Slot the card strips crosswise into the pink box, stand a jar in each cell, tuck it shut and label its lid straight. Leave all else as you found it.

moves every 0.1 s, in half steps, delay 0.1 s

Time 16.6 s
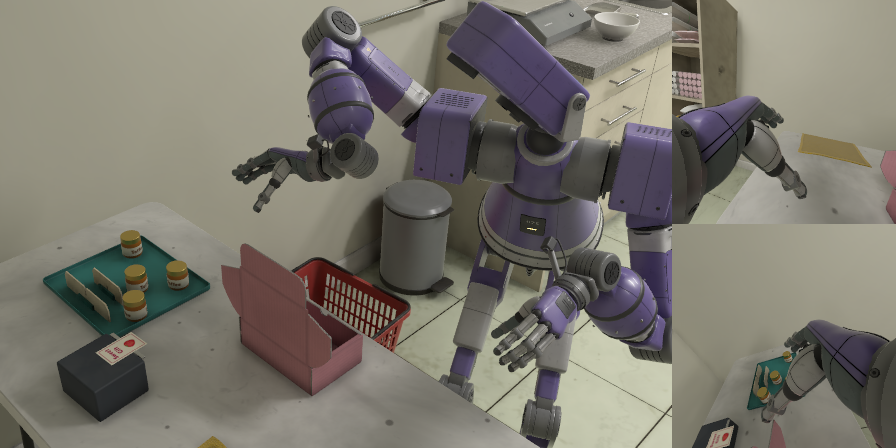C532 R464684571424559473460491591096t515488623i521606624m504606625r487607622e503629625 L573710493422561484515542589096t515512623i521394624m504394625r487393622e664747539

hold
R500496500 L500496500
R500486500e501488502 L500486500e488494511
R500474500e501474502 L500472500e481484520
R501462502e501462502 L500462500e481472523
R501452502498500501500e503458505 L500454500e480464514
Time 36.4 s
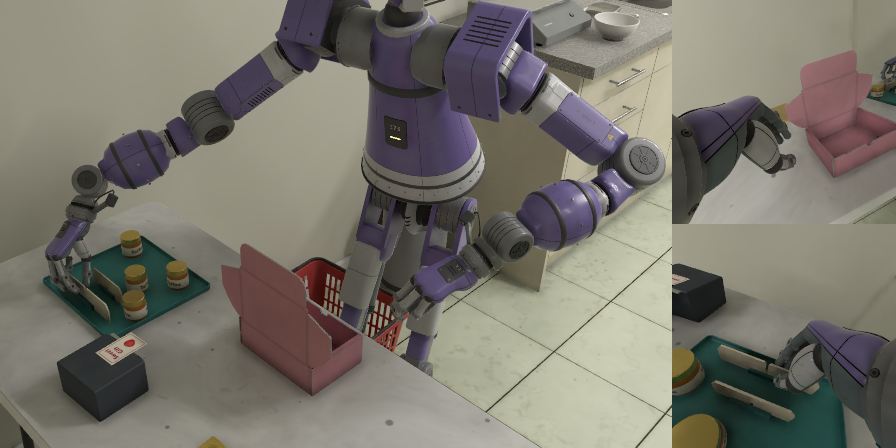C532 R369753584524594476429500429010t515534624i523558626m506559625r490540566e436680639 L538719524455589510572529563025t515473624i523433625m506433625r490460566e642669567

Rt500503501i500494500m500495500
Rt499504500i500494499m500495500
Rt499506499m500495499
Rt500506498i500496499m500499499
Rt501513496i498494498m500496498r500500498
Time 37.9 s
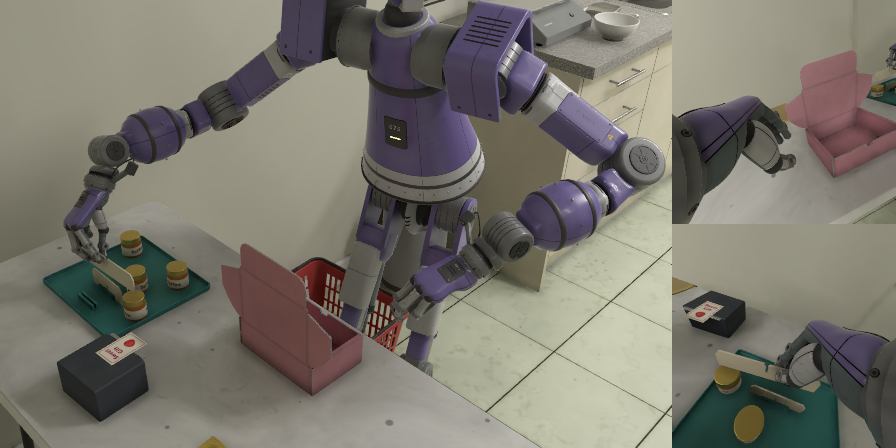C532 R382734585524594477430500428000t515539624i524551626m505553625r490541559e442683663 L538719524455589510572529563025t515473624i523433625m506433625r490460566e642668567

R617492500499494498500
R614494497499494498500
R615496496499494498500
R613498493
R616498489500496500500
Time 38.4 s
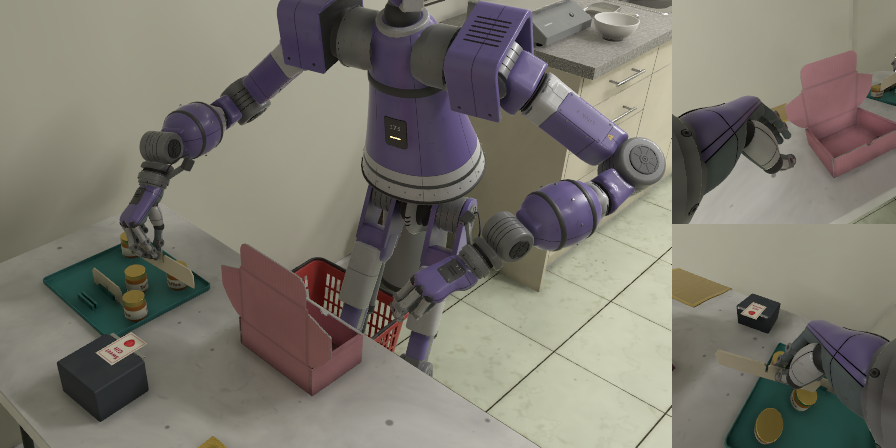C532 R415731585526594477434500425000t515539624i524551626m505553625r490542556e453686679 L538719524455589510572529563025t515473624i523433625m506433625r490460566e642668567

R613498484
R609498477
R608500471499500498500e560540484
R607500462
R607498453499502498500
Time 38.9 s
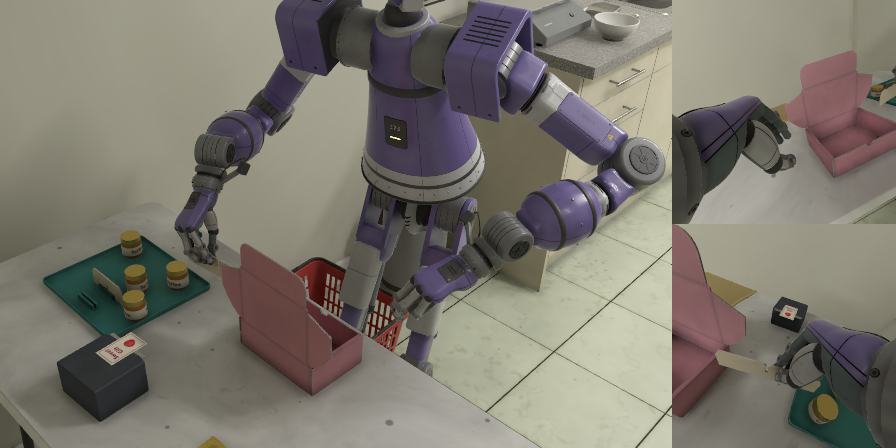C532 R444731579526594477435500424000t515539624i524551626m505553625r490542556e467694681 L538719524455589510572529563025t515473624i523433625m506433625r490460566e642669567

R599496444500504500500
R595498437502504499500i497488495r500501500
R589498431502504499500
R588500424500504500500
R580502422500504500500e542524423
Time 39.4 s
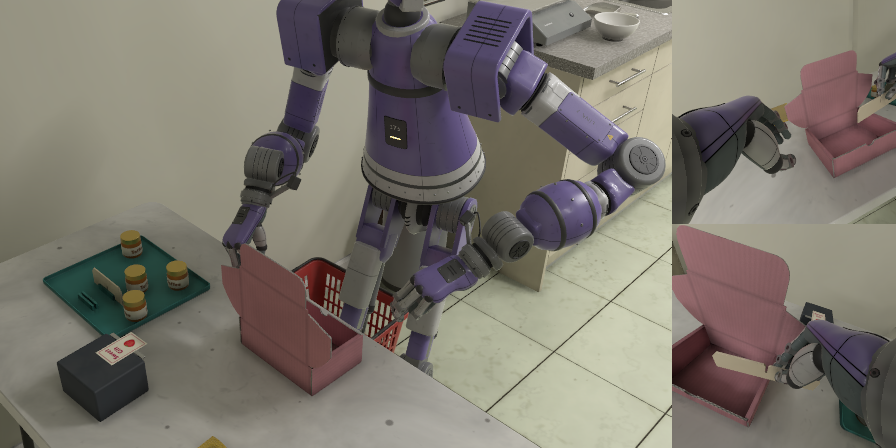C532 R469730564525594477432500427000t515539625i525550626m505553625r490543556e483705667 L538719524455589510572529563025t515473624i523433625m506433625r490460566e642669567

R574504423500504500500e508514429
R555512439e485504446
R537522456499502498500e483500466
R519522477e482498485
R508514493t504520492i495489495m500492496e482498496
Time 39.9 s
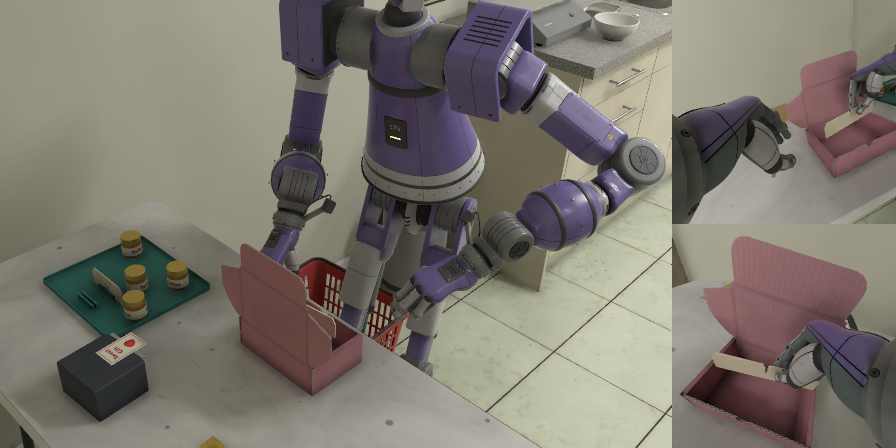C532 R484734548525594476430500429000t515539625i525550626m505553625r490543556e486709651 L538719524455589510572529563025t515473624i523433625m506433625r490460566e642668567

R500506500e487498501
Re494498501
hold
hold
hold
R500502500498504501500
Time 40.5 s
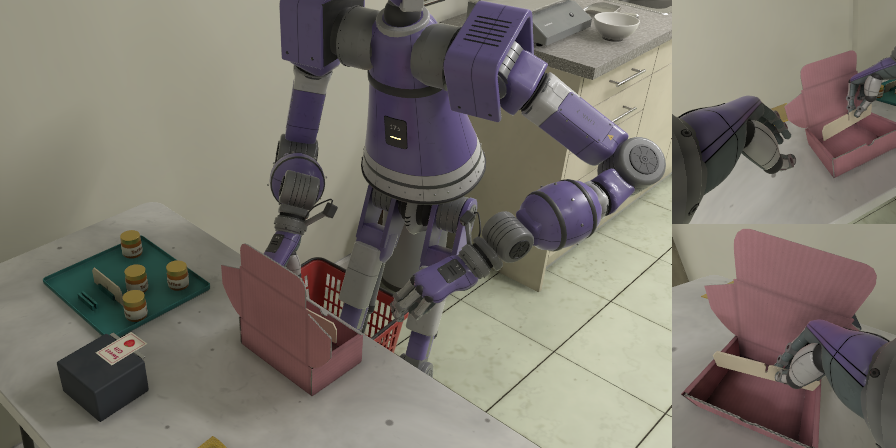C532 R484735547525594476430500429000t515539624i523551626m506553625r490543556e484708650 L538719524455589510572529563025t515473624i523433625m506433625r490460566e642668567

R498504501498508501500
R498508501499510498500
R497510499499510498500
R497512499499510498500e506502503
R498518501497510499500e496500505
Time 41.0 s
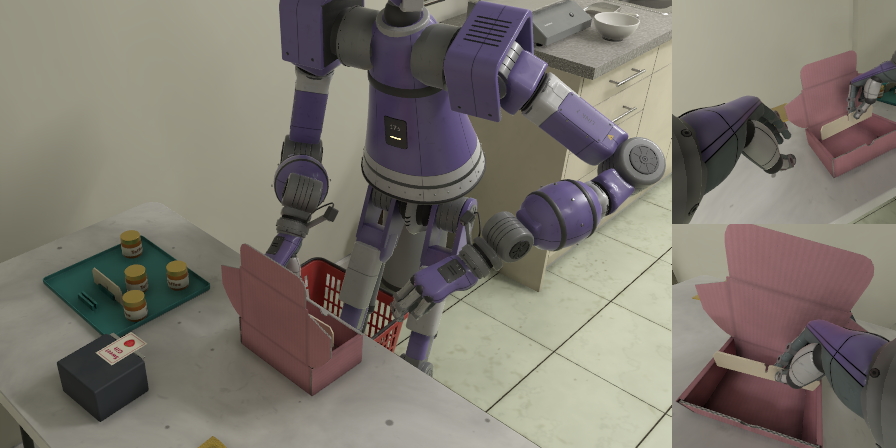C532 R484736547524593473425500434000t515539624i523551626m506553625r490543556e487709651 L538719524455589510572529563025t515473624i523433625m506433625r490460566e642668567

R498532501497508499500e486498508
R500544500e488498507
R499550498
R500552500
R500540500
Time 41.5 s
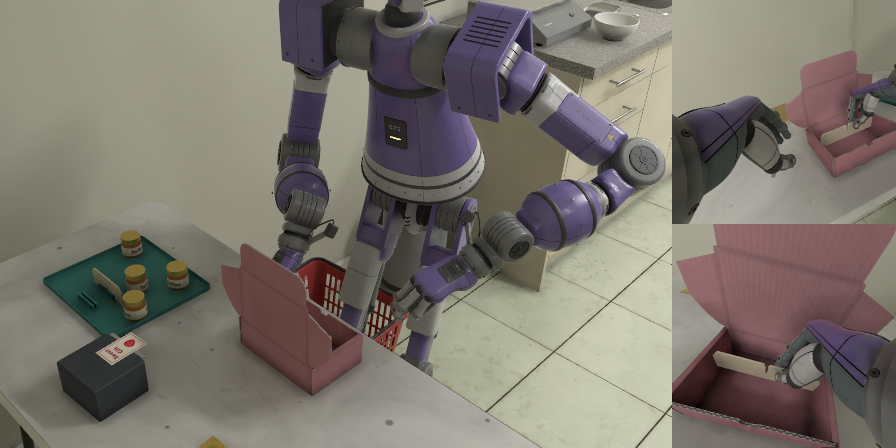C532 R484747547523593471422500437000t515539624i523551626m506553625r490543556e485708652 L538719524455589510572529563025t515473624i523433625m506433625r490460566e642669567

R501528502
R500518500
R500512500
R500508500
R500506500t505520492
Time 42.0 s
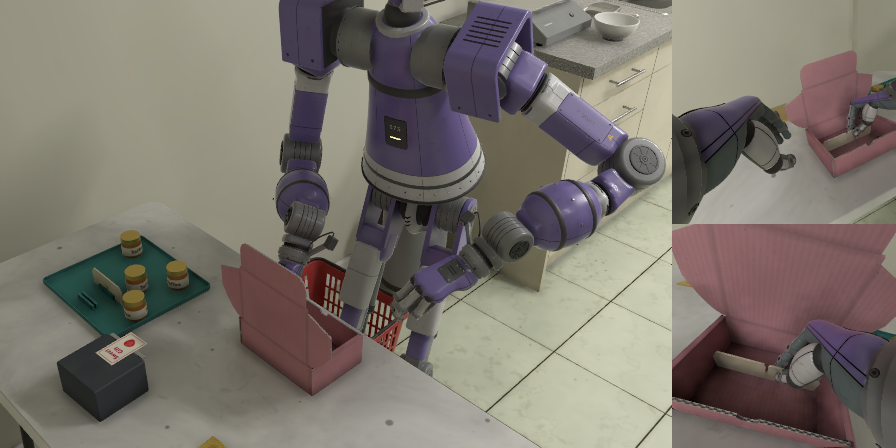C532 R484752547523593471422500437000t515539624i523551626m506553625r490543556e486709653 L538719524455589510572529563025t515473624i523433625m506433625r490460566e642669567

hold
hold
hold
Rt503510497i498494498m500496498
Rt499500500i500499500m500499500
Rt500499500i500501500m500501500
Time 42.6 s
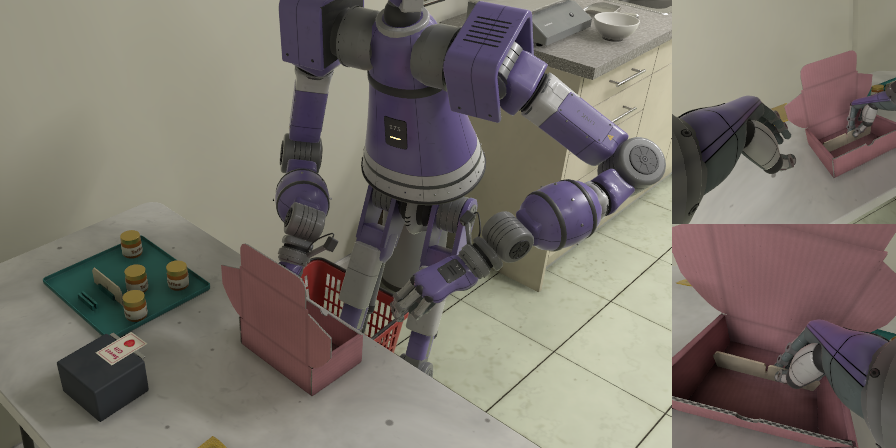C532 R484753547523593471422500437000t515539625i523551626m506553625r490543556e486709653 L538719524455589510572529563025t515473624i523433625m506433625r490460566e642669567

Rt500499500i500502500m500502500
Rt501499500i500503500m500503500
Rt501498499i501508501m500503500
Rt501493499i501513500m500508500r500498504
Rt500492499i501517498r500499505
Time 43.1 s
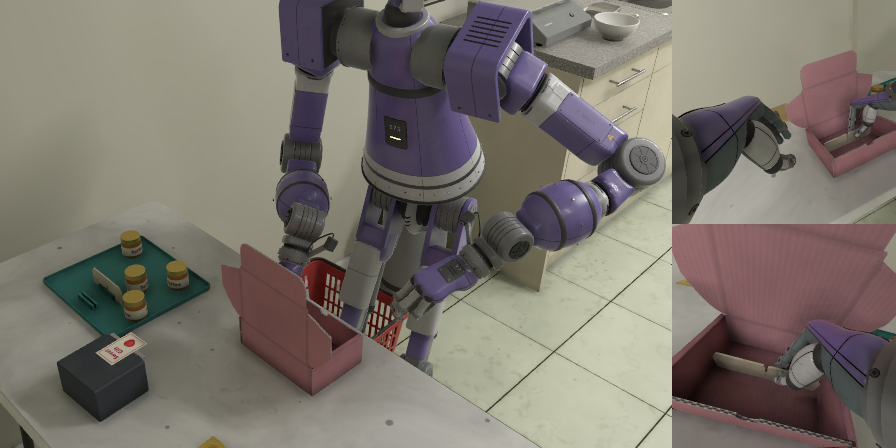C532 R484753547523593471422500437005t515535625i523553626m506557625r490543556e486709653 L538719524455589510572529563025t515473624i523433625m506433625r490460566e642669567

Rt500496500i500510498r500499505
Rt500500501i500503499r500499505
R500494500t500502500i500498501r500499505
R500482500r500499504
R500466500
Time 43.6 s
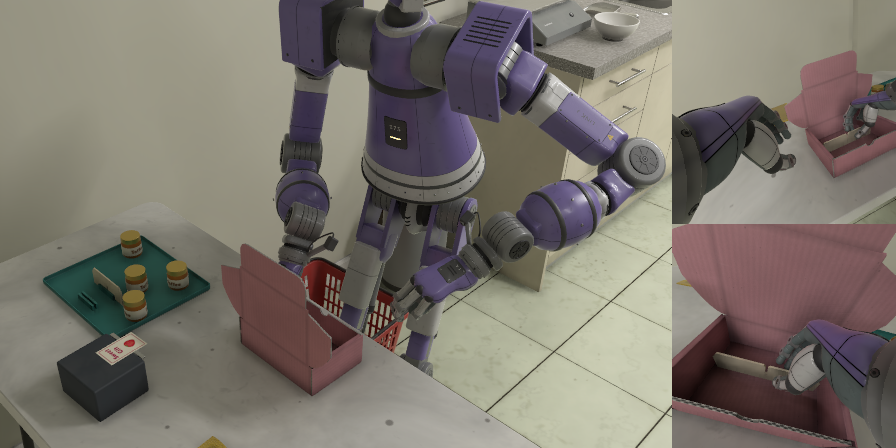C532 R484753547523593471422500437018t515530625i524564625m506563625r490541564e486709653 L538719524455589510572529563025t515473624i523433625m506433625r490460566e642669567

R500452500
R496442514503500501500
R489438536506500503500e479494519
R476446562509498508500
R462462579511498512500
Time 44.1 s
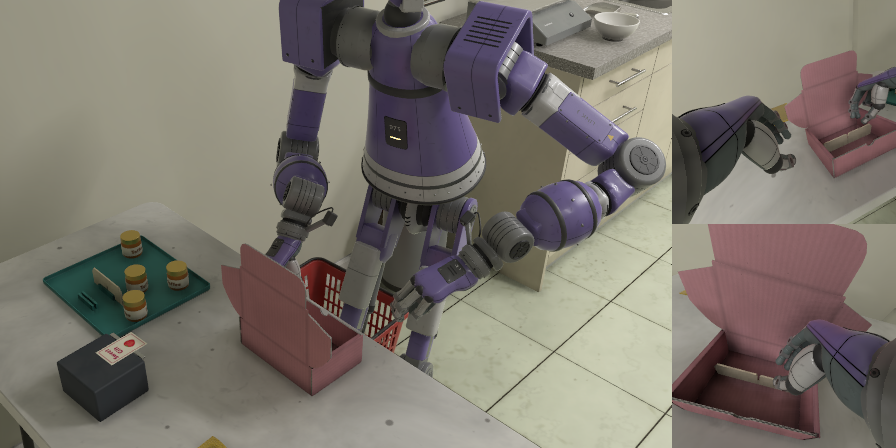C532 R482738552522594473422500437017t515531624i524563626m506563625r490540566e484708654 L538719524455589510572529563025t515473624i523433625m506433625r490460566e642669567

R444478583513498511500
R425488575515498510500
R412494559513498511500e433466545
R399498548513498511500
R396500539513496511500
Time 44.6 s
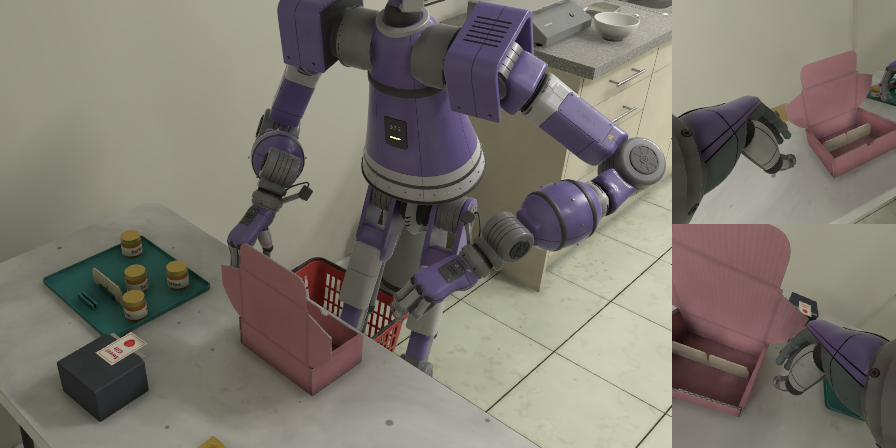C532 R466734570513598483423499436017t515531624i524563626m506563625r490540566e472702668 L538719524455589510572529563025t515473624i523433625m506433625r490460566e642669567

R392502532513496511500
R391502527511498512500
R389502524510498510500
R393504522512498509500e446458506
R390504521512496509500
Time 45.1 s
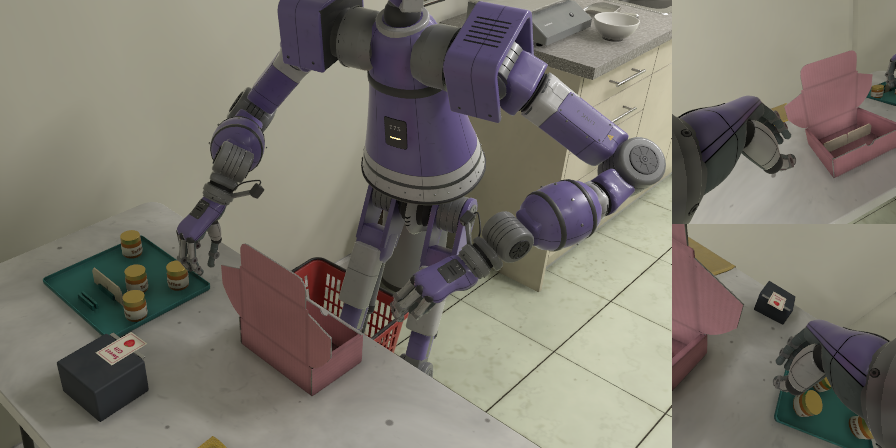C532 R435735579503600495425499434017t515531624i524563626m506563625r490540566e457692674 L538719524455589510572529563025t515473624i523433625m506433625r490460566e642669567

R391504518510496510500
R389504519511498512500
R391504518511498512500
R391504518510496510500
R394504519510496510500
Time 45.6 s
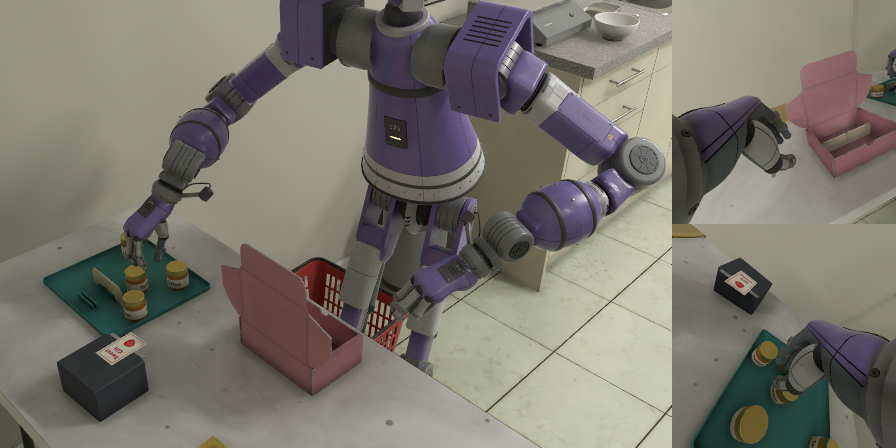C532 R406736585494600506427500431017t515531624i524563626m506563625r490540566e445683673 L538719524455589510572529563025t515473624i523433625m506433625r490460566e642669567

R395506518511498512500
R408512516510498510500
R431520512509498508500
R457520509
R481516504
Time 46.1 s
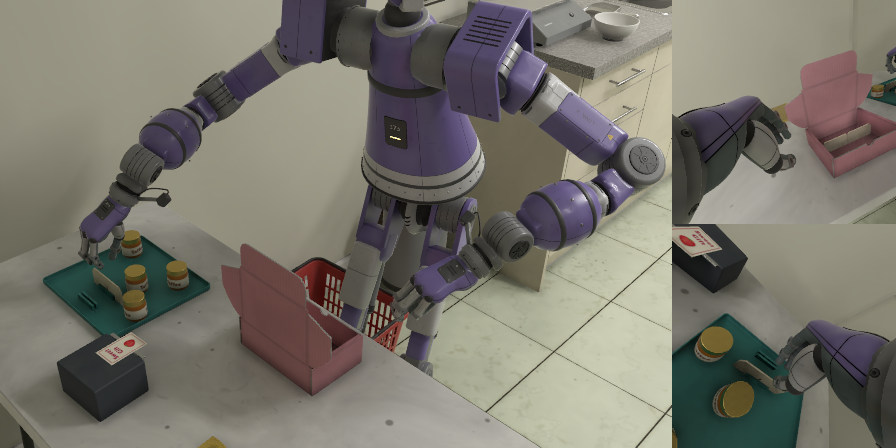C532 R383739589486598515429500430017t515531624i524563626m506563625r490540566e439679667 L538719524455589510572529563025t515473624i523433625m506433625r490460566e642669567

R496508500
hold
hold
hold
hold
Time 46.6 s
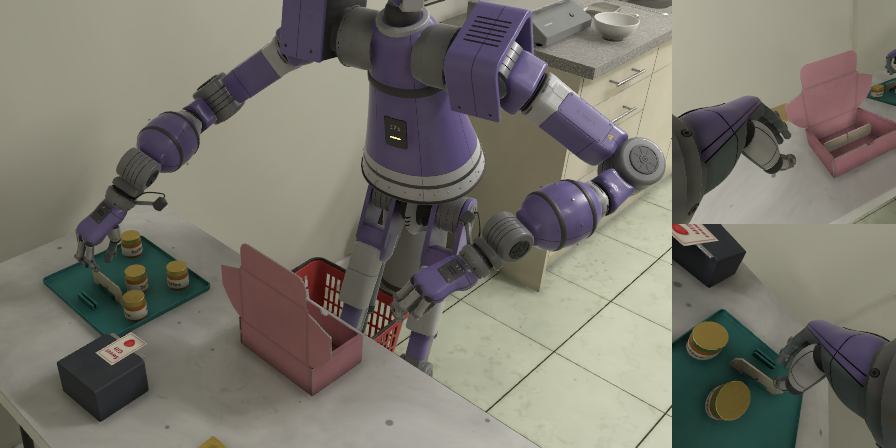C532 R382740589486598515429500430017t515531624i524563626m506563625r490540566e439679665 L538719524455589510572529563025t515473624i523433625m506433625r490460566e642669567

hold
R500502500
hold
hold
R502506499
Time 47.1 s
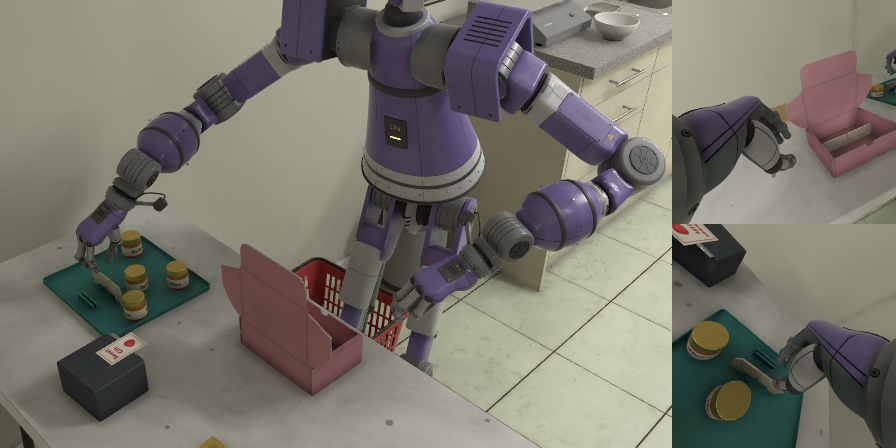C532 R382741589486598514429500430017t515531624i524563626m506563625r490540566e439680665 L538719524455589510572529563025t515473624i523433625m506433625r490460566e642668567

R503516498
R505532497
R505542497
R503540498
R502530499
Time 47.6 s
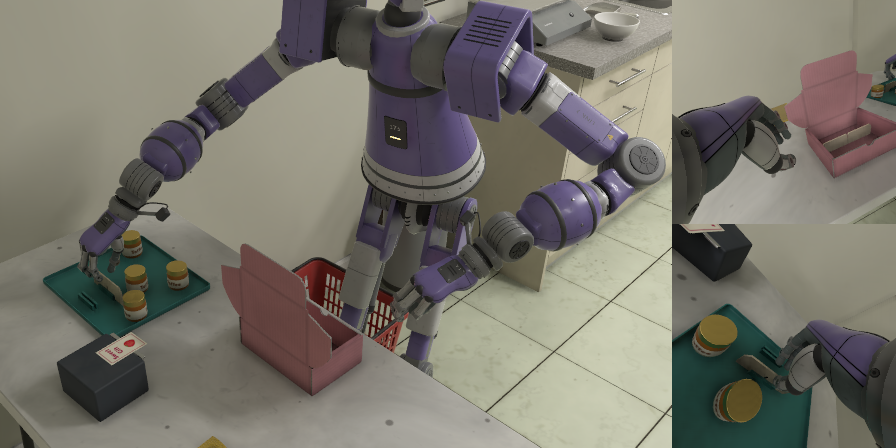C532 R383748589486598515429500430017t515531624i524563626m506563625r490540566e441682664 L538719524455589510572529563025t515473624i523433625m506433625r490460566e642668567

R500516500
hold
hold
hold
hold
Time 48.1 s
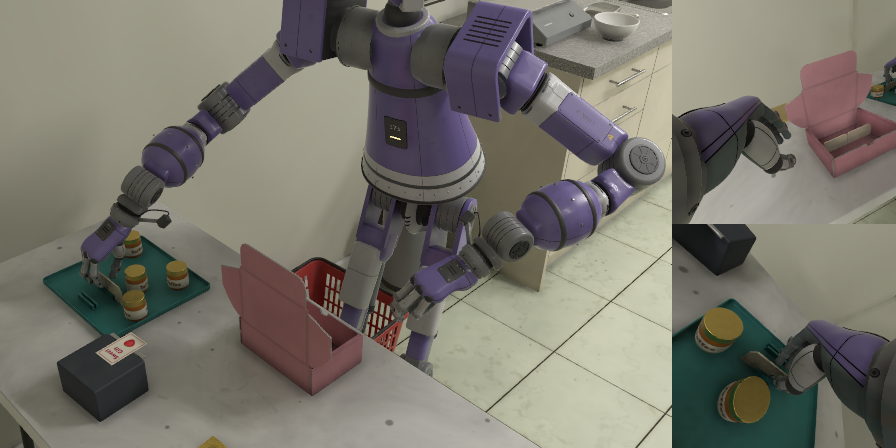C532 R383751589486598514429500430017t515531624i524563626m506563625r490540566e442684662 L538719524455589510572529563025t515473624i523433625m506433625r490460566e642668567

hold
hold
hold
hold
Rt500503500i500495500m500496500
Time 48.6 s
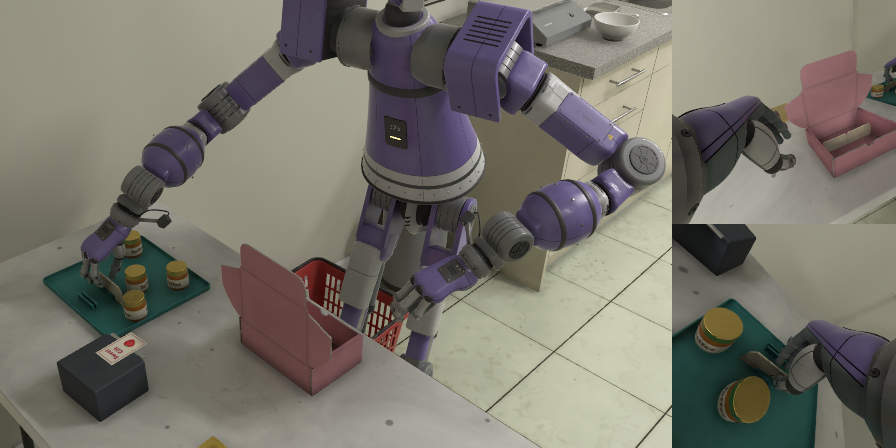C532 R383751589486598514429500430017t515531624i524563626m506563625r490540566e442684662 L538719524455589510572529563025t515473624i523433625m506433625r490460566e642668567

Rt500504500i500494500m500495500
Ri500494500m500495500
Rt500504500i500494499m500495500
Rt500503500i500494500m500495500
Rt500503500i500494500m500495500
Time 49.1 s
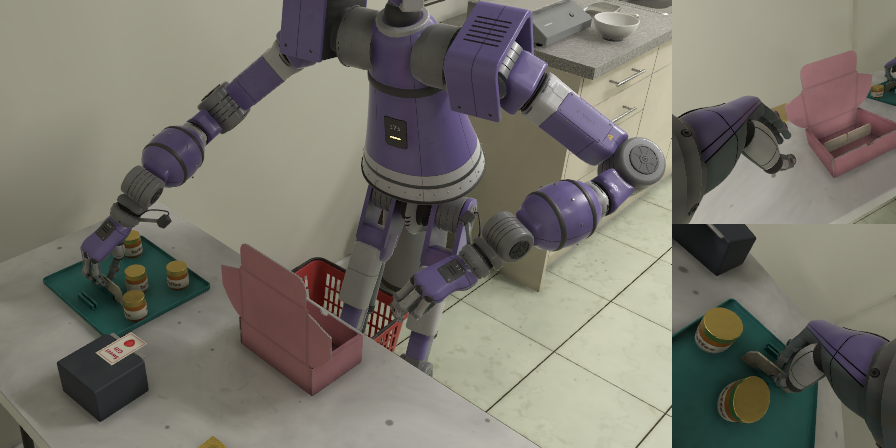C532 R383751589486598514429500430007t515535624i524556626m506557625r490540566e442684662 L538719524455589510572529563025t515473624i523433625m506433625r490460566e642668567

Rt500504500m500495500
Rt500501500m500498500
Rt501507498i499495498m500498498r500500499
Rt501514494i498492496m500495496r500500497
Rt502519493i497491496m500493496
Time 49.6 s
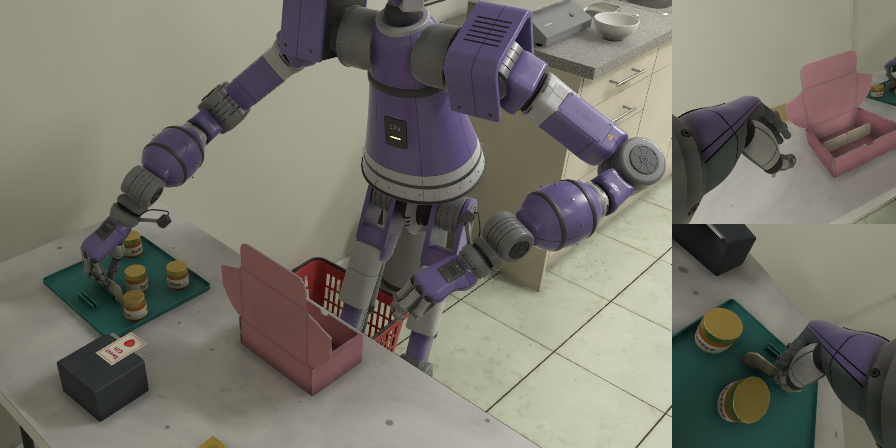C532 R383750589486598514429500430000t515537625i524551626m506552625r490540566e442684662 L538719524455589510572529563025t515473624i523433625m506433625r490460566e642668567

Rt502517493r500500497
R500496500i497490496m499493497r500500497
R500486500
R500474500i497489496m499492496r500500497
R500462500
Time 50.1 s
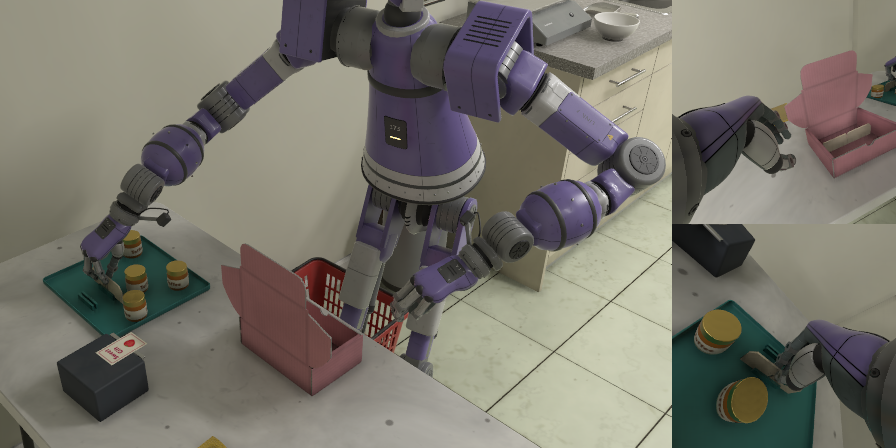C532 R383749589486598514429500430000t515539624i524551626m506552625r490540561e442683663 L538719524455589510572529563025t515473624i523433625m506433625r490460566e642669567

R506452499500498500500r500501497
R520436498500492500500
R543430494500484500500e481462536
R572446489502474499500t502517494m499493496r500501498
R596468487502466499500
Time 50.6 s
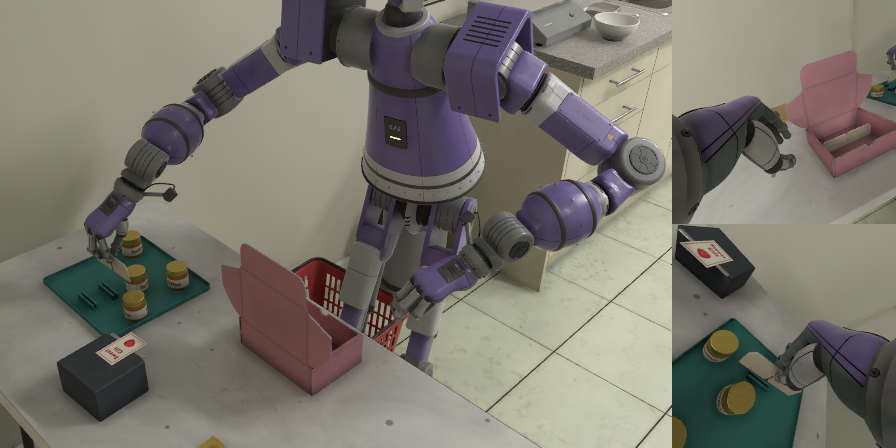C532 R389734588484598513435499424000t515539624i524551626m507552625r490541557e439677669 L538719524455589510572529563025t515473624i523433625m506433625r490460566e642669567

R608480484500462500500
R612484482500460500500
R614490481499460498500
R612492482499462498500
R614496481501462497500
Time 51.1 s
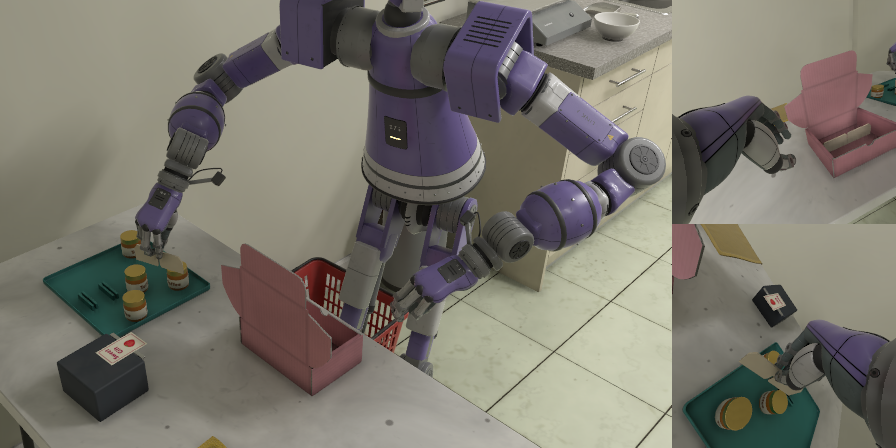C532 R417729583480598507464499407000t515539624i524551626m507552625r490542556e439673677 L538719524455589510572529563025t515473624i523433625m506433625r490460566e642669567

R611496481502462499500
R612496478500462500500
R612496475499464498500
R610496472499464498500
R607496466499464498500
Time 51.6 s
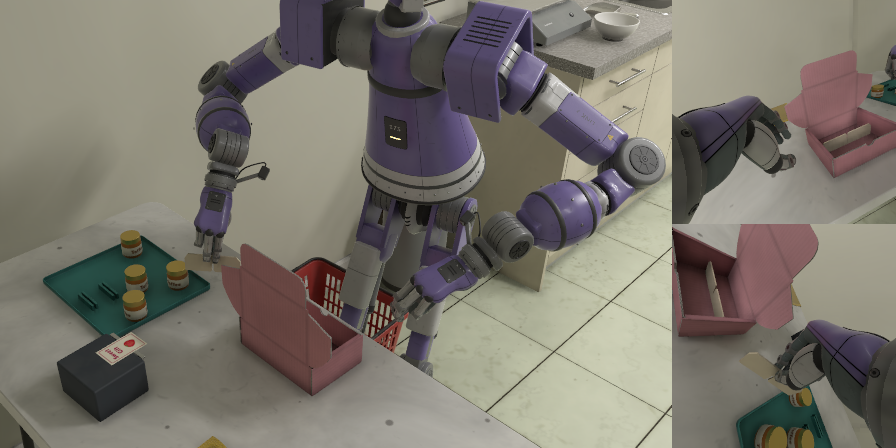C532 R446728577479598501497500400000t515539624i524551626m507552625r490542556e441677675 L538719524455589510572529563025t515473624i523433625m506433625r490460566e642669567

R604496461500462500500
R602496456500462500500
R599496451500462500500
R593498445501462497500
R583500439501462497500
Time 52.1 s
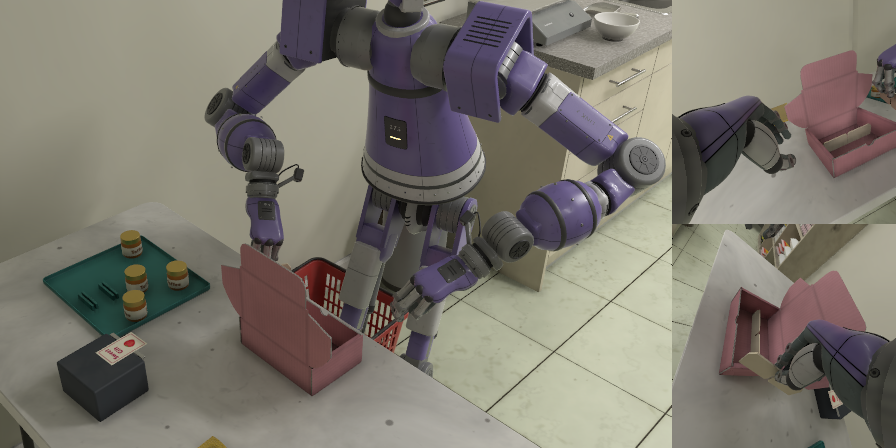C532 R473727566480598493530500405000t515539624i524551626m507552625r490542556e446688662 L538719524455589510572529563025t515473624i523433625m506433625r490460566e642669567

R567504436499462498500
R548506436500460500500
R532510438500462500500
R519514441499466498500
R514524448499470498500
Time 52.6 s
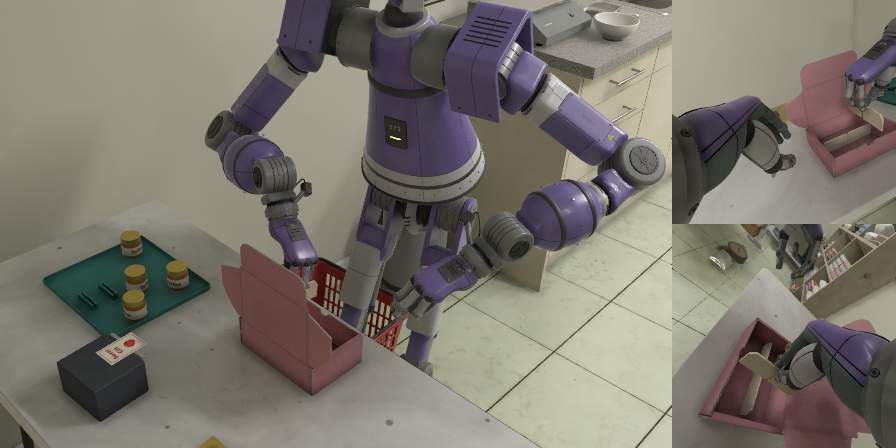C532 R487729550483598487561500421000t515539624i524551626m507552625r490542556e448692642 L538719524455589510572529563025t515473624i523433625m506433625r490460566e642669567

R508538466500480500500
R504546482500488500500
R501532495
R500516500
hold
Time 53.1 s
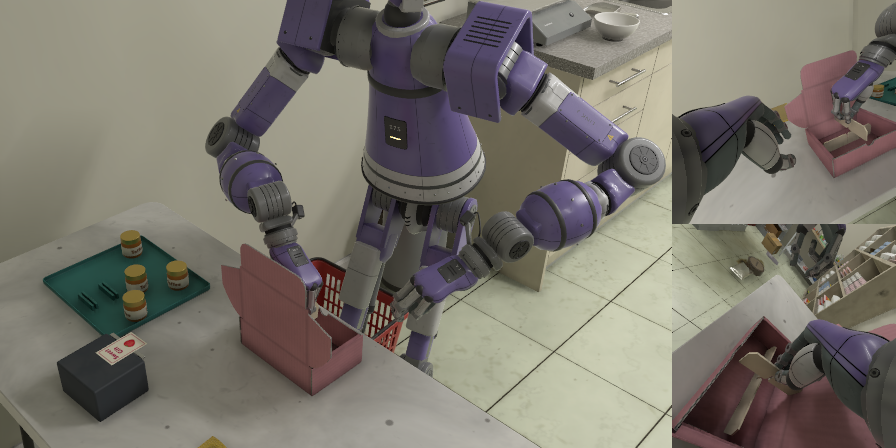C532 R489737543485598485571500430000t515539624i524551626m507552625r490542556e450692634 L538719524455589510572529563025t515473624i523433625m506433625r490460566e642669567

hold
R500500500
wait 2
R500500500499500498500
R500502500497500495500
R499504498496502493500
R499506498497502490500
